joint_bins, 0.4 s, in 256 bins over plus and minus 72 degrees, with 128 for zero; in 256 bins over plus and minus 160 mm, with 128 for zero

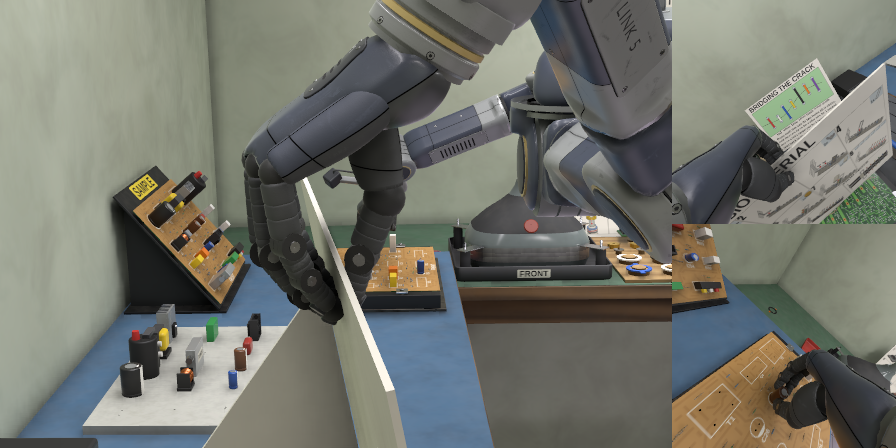R joints 70 89 -111 85 45 -65 97, 508 -517 61, 7 -7 -100, 44 -89 9, 9, tips 14 35 124, 24 60 125, 6 59 125, -10 43 56, -22 42 51. L joints 104 101 -40 35 85 -110 -45, 170 716 376, -3 -10 -99, -97 -24 5, 0, tips 15 -39 124, 20 -52 124, 4 -50 124, -12 -47 121, -28 -50 109. Torso joints 541. Base. Camera 7 1209 531, 30 -93 -22, -95 -30 -3

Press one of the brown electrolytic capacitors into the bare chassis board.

127 125 127 126 126 129 129 0 128 128 128 128 128 128 128 128 128 128 128 128 128 128 128 128 128 128 129 128 128 129 0 128 128 128 128 128 128 128 128 128 128 128 128 128 128 128 128 128 128 128
